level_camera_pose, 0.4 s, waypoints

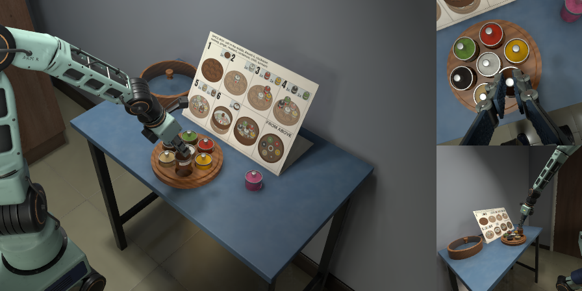R -104 927 918, 31 91 29, 68 1 -73, 13. Base. Camera 1053, 0 71 71, 100 0 0
R474732479531591529568501427013 B500500500

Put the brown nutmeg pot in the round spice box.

R474734479531591529568500427000
